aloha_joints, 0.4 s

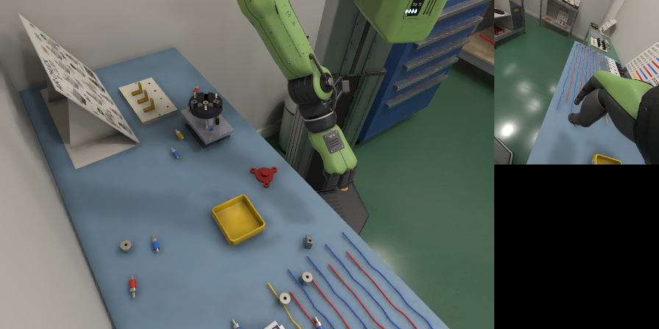R joints -45 121 128 -19 117, 418 -256 182, -5 17 -98, 97 25 0, 12, tips 15 28 124, 15 66 126, 6 43 74, -10 40 66. Torso joints 802. Base. Camera 830 -569 758, -63 16 -76, 18 98 6
[-0.786, 2.120, 2.242, -0.334, 2.043, 0.12, 0.015, 0.028, 0.124, 0.015, 0.066, 0.126, 0.006, 0.043, 0.074, -0.010, 0.040, 0.066, 0.802, 0.000, 0.000, 0.000]

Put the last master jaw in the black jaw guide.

[-0.785, 2.116, 2.244, -0.336, 2.040, 0.12, 0.015, 0.028, 0.124, 0.015, 0.066, 0.126, 0.006, 0.043, 0.074, -0.010, 0.041, 0.065, 0.802, 0.000, 0.000, 0.135]
